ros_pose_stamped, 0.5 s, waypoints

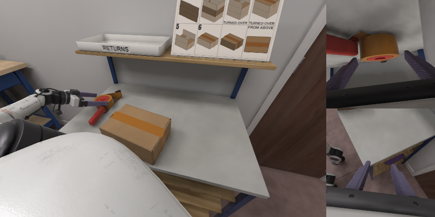R 561 -113 986, 0 61 -79, 100 -1 0, 56. L 255 800 860, 86 12 -50, -14 99 -1, 128. Base. Head 49 39. Camera 127 65 1302, 51 58 -63, 75 -66 0
right_pose: {position: {x: 0.5612, y: -0.1127, z: 0.9857}, orientation: {x: -0.672, y: -0.666, z: -0.230, w: 0.229}}
right_gripper: {position: 0.0558}
left_pose: {position: {x: 0.2546, y: 0.7998, z: 0.8603}, orientation: {x: -0.063, y: 0.863, z: 0.031, w: 0.499}}
left_gripper: {position: 0.1277}
base: {forward: 0.0000, left: 0.0000, turn_left: 0.000}
head: {pan: 0.848, tilt: 0.681}

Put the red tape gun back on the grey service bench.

right_pose: {position: {x: 0.5610, y: -0.1128, z: 0.9858}, orientation: {x: -0.672, y: -0.666, z: -0.230, w: 0.229}}
left_pose: {position: {x: 0.2757, y: 0.8025, z: 0.8443}, orientation: {x: -0.066, y: 0.864, z: 0.033, w: 0.499}}
head: {pan: 0.846, tilt: 0.682}
